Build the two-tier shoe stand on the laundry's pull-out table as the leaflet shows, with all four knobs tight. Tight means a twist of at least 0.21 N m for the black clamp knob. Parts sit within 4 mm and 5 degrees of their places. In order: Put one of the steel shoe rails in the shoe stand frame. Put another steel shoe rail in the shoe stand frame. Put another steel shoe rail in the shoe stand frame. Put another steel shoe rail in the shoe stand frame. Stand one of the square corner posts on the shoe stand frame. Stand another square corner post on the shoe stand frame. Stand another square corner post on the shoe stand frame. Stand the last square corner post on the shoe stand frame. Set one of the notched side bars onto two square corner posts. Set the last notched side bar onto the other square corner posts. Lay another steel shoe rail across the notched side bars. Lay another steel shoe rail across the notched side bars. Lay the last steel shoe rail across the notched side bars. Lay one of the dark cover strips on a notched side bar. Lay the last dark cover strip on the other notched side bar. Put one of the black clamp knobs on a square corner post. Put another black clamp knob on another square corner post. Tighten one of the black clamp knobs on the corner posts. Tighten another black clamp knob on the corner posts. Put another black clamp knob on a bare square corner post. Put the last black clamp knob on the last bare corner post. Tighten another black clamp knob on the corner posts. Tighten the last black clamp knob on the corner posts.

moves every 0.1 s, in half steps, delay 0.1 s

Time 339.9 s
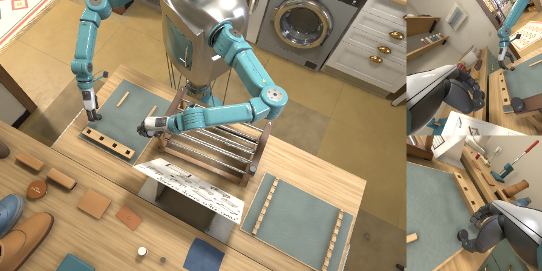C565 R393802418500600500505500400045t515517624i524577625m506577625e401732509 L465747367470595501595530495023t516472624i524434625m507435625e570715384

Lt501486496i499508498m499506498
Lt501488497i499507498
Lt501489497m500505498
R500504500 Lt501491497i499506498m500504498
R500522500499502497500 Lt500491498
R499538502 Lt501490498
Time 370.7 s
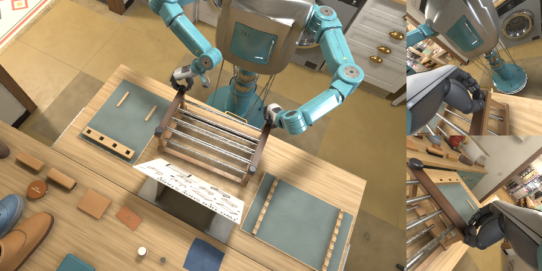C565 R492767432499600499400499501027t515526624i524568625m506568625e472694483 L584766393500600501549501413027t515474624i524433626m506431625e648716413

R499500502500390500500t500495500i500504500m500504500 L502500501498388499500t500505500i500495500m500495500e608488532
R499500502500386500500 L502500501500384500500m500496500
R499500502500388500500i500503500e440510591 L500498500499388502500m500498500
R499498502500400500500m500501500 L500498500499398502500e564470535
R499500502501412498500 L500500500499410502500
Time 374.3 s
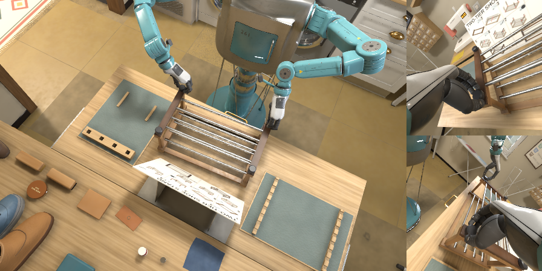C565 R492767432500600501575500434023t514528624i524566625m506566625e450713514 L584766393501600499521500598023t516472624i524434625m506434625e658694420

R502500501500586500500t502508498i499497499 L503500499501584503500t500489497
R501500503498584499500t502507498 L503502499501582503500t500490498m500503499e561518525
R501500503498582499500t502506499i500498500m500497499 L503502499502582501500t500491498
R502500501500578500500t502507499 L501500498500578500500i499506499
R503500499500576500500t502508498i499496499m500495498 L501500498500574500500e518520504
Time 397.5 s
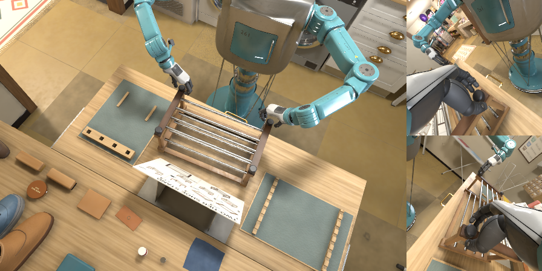C565 R491768432501600500580499440042t510519624i525576625m508576626e450714512 L584767394499600500576501435043t517482624i524423626m506425625e658717415

Ri500498500 L499498502500424500500t499499500
Rt502500500 L499498502500422500500
L499500502499422502500e546480526
Re501494498 L497500501501426503500t500497500i500504500m500503500
L499500502501452503500t500495500i500506500m500505500
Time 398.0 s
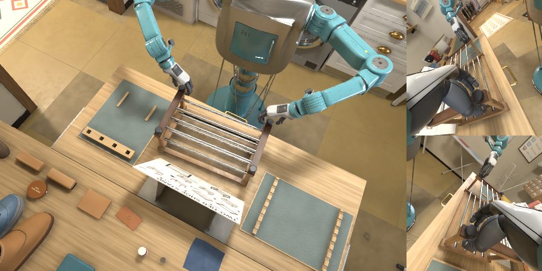C565 R491768432501600500580499440044t515518624i524576625m507577626e450714512 L584767394500600499600500499044t515483624i524424626m507423625e673712423

L500500500t500495500i500506500m500505500
Lt500496500i500506500m500505500
Lt500496500i500506500m500505500
Lt500496500i500507500m500505500
Lt500496500i500507500m500505500
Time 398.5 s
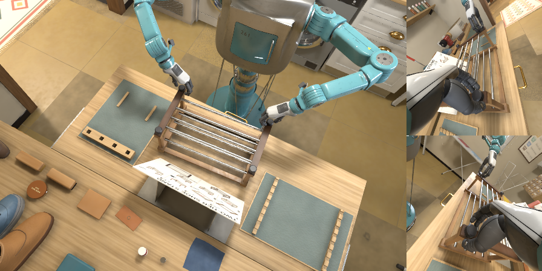C565 R491768432501600500580499440044t515517624i524576625m507577626e450713512 L584767394499600500599501514029t515476625i524434626m507432625e674711423

Lt500495500i500502500m500505500
Lt500495499i499505499m500502499
Lt501482495i498510497m499507497
Lt502472490i497515494m499512494
hold
Lt502472490i497516495m499514495
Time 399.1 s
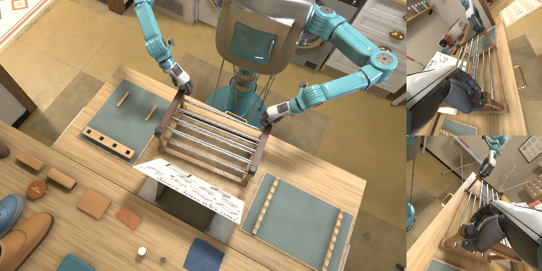C565 R491768432501600500580499440044t515517624i524576625m507577626e450713512 L584767394499600500599501513020t516472624i524439626m506435625e674711423

hold
Lt502471489m500514495
Lt503468487i498516493m500515493
hold
Li497516494m499515494
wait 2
L500498500501508498500
L500498500501518498500
L500498500500528500500
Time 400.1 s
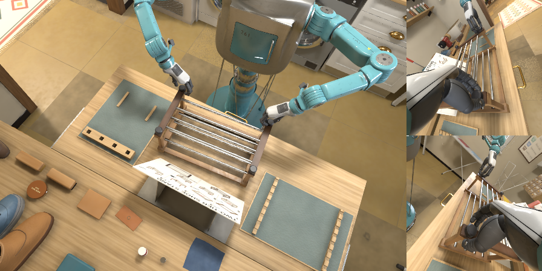C565 R491768432501600500580499440044t515517624i524576625m507577626e450713512 L584767394499600500600501510020t516472624i524439626m505436625e674711423

L503498499500534500500
L502498501501538498500t499469488
L502500501501540498500
R500500500 L501500503501540498500
L502498501500538500500
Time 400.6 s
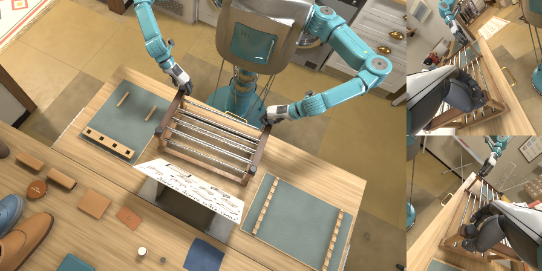C565 R491768432501600500580499440044t515517624i524576625m507577626e450713512 L584767394499600500598501478018t521471624i524438626m505438624e670714421

L501500503500540500500t494470488i497518493m501511495
L501500503499540497500t491470488e469498486
L503500503499540497500
L504498501499540497500t489471487
L502500501501534498500t488471487
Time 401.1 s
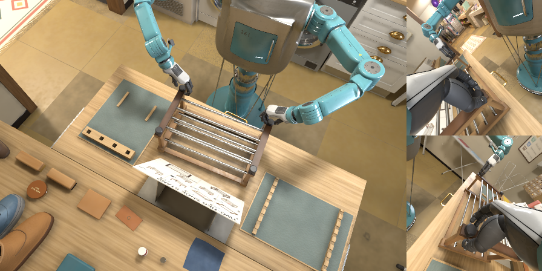C565 R491768432501600500580499440044t515517624i524576625m507577626e450713512 L584767394499600500583501444017t524470624i523437626m505439624e661716417

L502500501500526500500
L501498503500516500500t486471487
hold
Lt483472487i498520492
L504498501499504497500
hold
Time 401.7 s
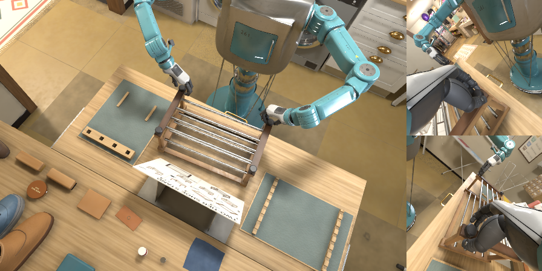C565 R491768432501600500580499440044t515517624i524576625m507577626e450713512 L584768394498600501577502436017t524470624i523437626m505439624e659716415

Rt500502500m500498499 Lt494485496i500511497m501505498
Rt500506499i500497500m500496499 Lt501500500i500500501m500501500
Rt500502500i500499500m500499500 L504496501t500501500i500499500m500499500
Rt500499500 Lt498501500i499498500m500498500
Lt498501499i499498499m500498499
Lt499502499i500498499m500498499
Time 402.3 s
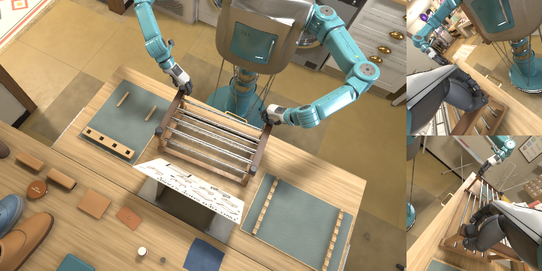C565 R491768432501600500580499440040t515520624i524575625m507575625e450713512 L585767394499600501576501435022t526472624i523434627m505436625e658716415

Lt495508500i500492499m500492500
Lt492511501i501490500m501488500
Lt493507501i501493500
Lt495503501m501496501
Lt497500500
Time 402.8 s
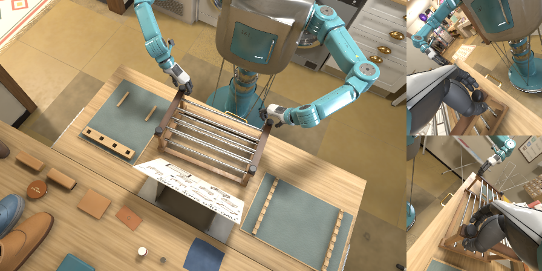C565 R491768432501600500580499440041t515519624i524575625m507575625e450713512 L585767394499600500575501434043t517482624i523425626m506423625e658716415

L501498496m500501500
L502496494498500499500t499495500i500503500m500503500
Lt499495500i500506500m500508500
hold
L500500500t500496500i500506500m500506500
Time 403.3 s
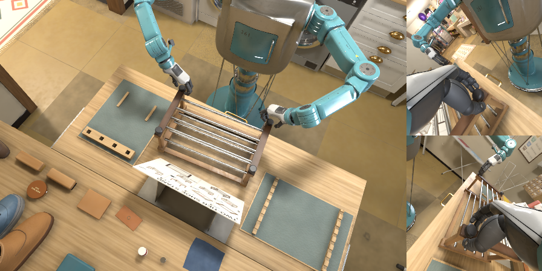C565 R491768432501600500580499440041t515519624i524575625m507575625e450713512 L585766393500600500575500434033t515478624i523429626m506430626e658716415

Lt500496500i500505500m500500499
Lt500496500i500501500
Lt500499499i500502499m500502499
Lt500495498i500505498m500505499
Lt501489497i499508498m500508498
Lt501484496i499510498m500509498
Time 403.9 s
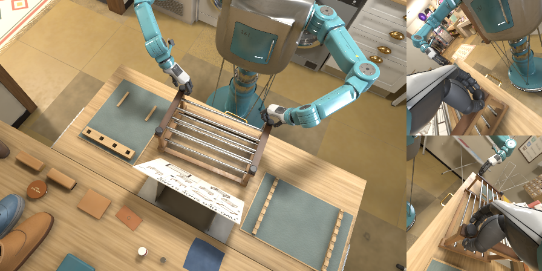C565 R491768432501600500580499440041t515519624i524575625m507575625e450713512 L585766393500600500575500434026t515473624i524432625m506432625e658716415

hold
Lt501491498i499506499m500505499
Lm500505498
L498502499
L497504501i499507498
L495506502
L495506502t500493498i499505499m500504499
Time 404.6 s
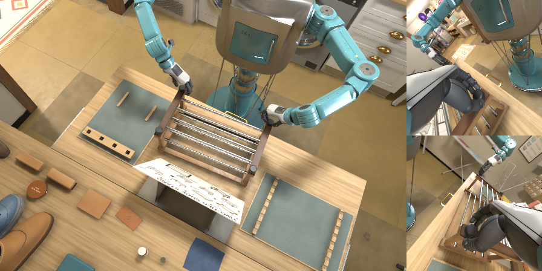C565 R491768432501600500580499440041t515519624i524575625m507575625e450713512 L584767393499600500575500434023t516472624i524434625m506434625e658716415

Lt500497500i500501500m500501500
Lt501500500i500499500m500499500
L500506500t500501500i500498500m500498500
Lt500501500i500498500m500498500
Lt500502500i500497500m500497500
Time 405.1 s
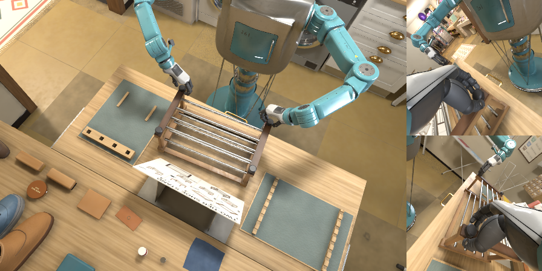C565 R491768432501600500580499440041t515519624i524575625m507575625e450713512 L584768393500600500575500434027t516474624i524432625m506432625e658716415

R500500500 Lt500506500i500494500m500494500
Lt500507500i500494500m500494500
hold
hold
hold
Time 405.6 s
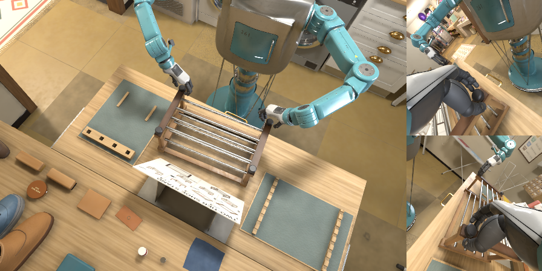C565 R491768432501600500580499440041t515519624i524575625m507575625e450713512 L584767393500600500575500434041t516481624i524425626m506425625e658716415

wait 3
R500476500 L500486500
R497456501500502500500t500496500i500503500m500503500 L500472500
R483452506497510497500t500491500i500509500m500509500 L500468500
R465460513494520493500 L502472501t500503501i500497500m500497501
R444462519491528490500t500494500 L508476496502492501500t500509501i500492500m500491501e509488504
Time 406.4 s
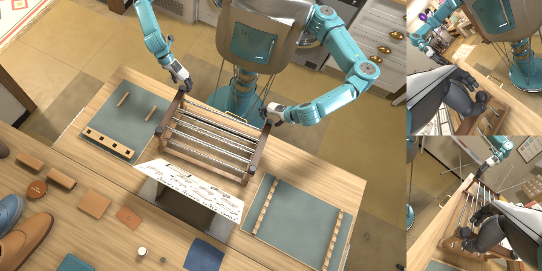C565 R490761432502600499578498437049t515515624i524579625m507579625e450711514 L584763393499600500575500434041t516481624i524425626m506425625e658715415

R428460522487536489500 L516480491503480503500t500509500i500492500m500491500e524486509
R420462525483542487500 L529480485504468506500
R418468529481546489500 L540474479505460508500
R418474529482544491500 L550470474506448513500
R424478525484540492500 L559468469504438517500
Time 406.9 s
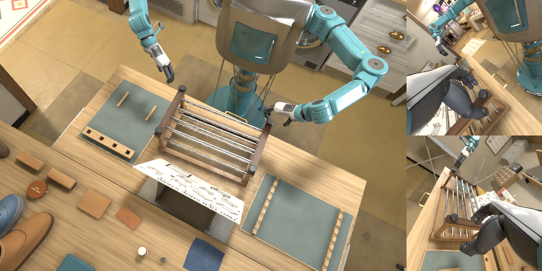C565 R470751439509598482548480415060t515509624i524584625m507584625e447714539 L591756390494600502589506456059t515490624i524416626m507415625e670713421

R439484520488530493500 L566472467502430518500
R458488514491522495500 L566478467499428519500
R478494507494512498500 L563480470499432519500
R493498502 L560482471500438517500
L552486475500448513500
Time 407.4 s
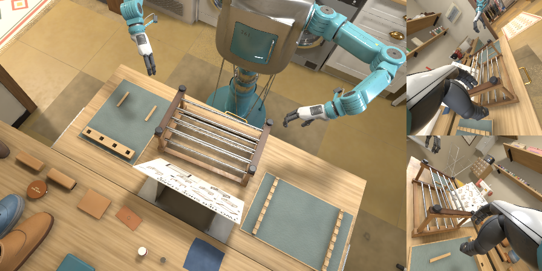C565 R458747442509595472529470409060t515509624i524584625m507584625e449716548 L606749381478597495596522515060t515490624i524416626m507415625e691715437

L542490479498458510500
L529492485499470508500
L519494490500478506500
L510496495
hold
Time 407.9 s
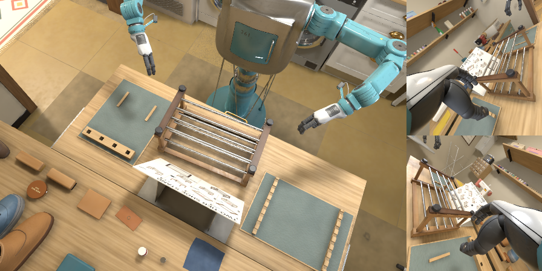C565 R458747442509596472529470409060t515509624i524584625m507584625e448716548 L615747377473596487585530544060t515490624i524416626m507415625e696717444

L500500500500500500500
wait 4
L500502500
hold
hold
hold
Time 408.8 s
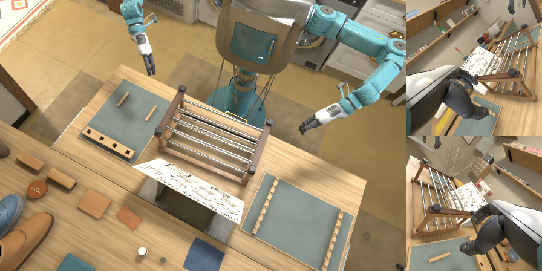C565 R458747442509596472529470409060t515509624i524584625m507584625e448716548 L615747377473596487585530544060t515490624i524416626m507415625e696717444

hold
hold
hold
hold
hold
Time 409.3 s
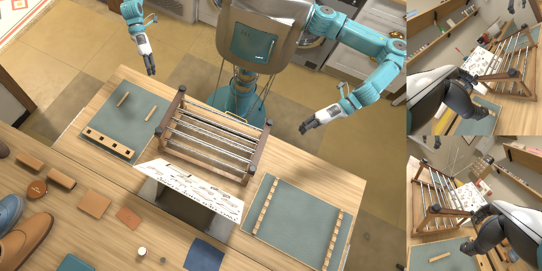C565 R458747442509596472529470409060t515509624i524584625m507584625e448716548 L615747377473596487585530544060t515490624i524416626m507415625e696717444

hold
hold
hold
hold
hold
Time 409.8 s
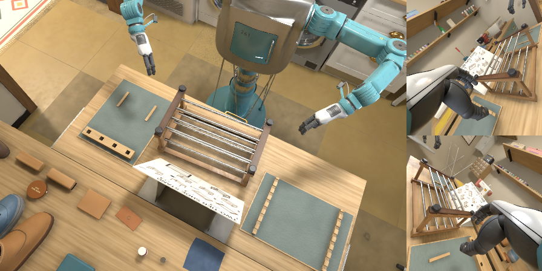C565 R458747442509596472529470409060t515509624i524584625m507584625e448716548 L615747377473596487585530544060t515490624i524416626m507415625e696717444

done
